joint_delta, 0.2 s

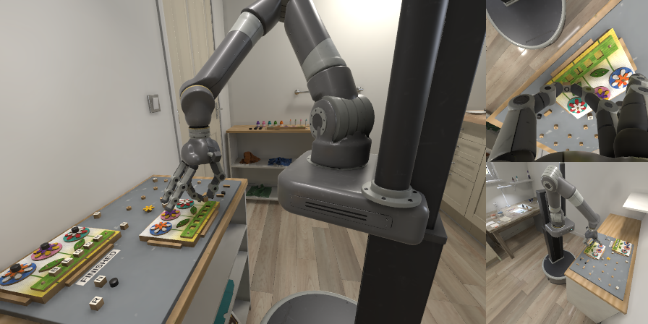R joints 42 31 73 135 -58 49 -16, 402 149 98, 1 3 -100, 41 91 4, 12, tips 0 -20 176, 30 114 166, 0 16 178, -30 110 169. Torso joints 725. Base. Camera -38 593 401, 52 -79 -32, -84 -54 -5

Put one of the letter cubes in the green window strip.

R476540508491455528323488t500503499i500500500m500496498r500500500 B500500500
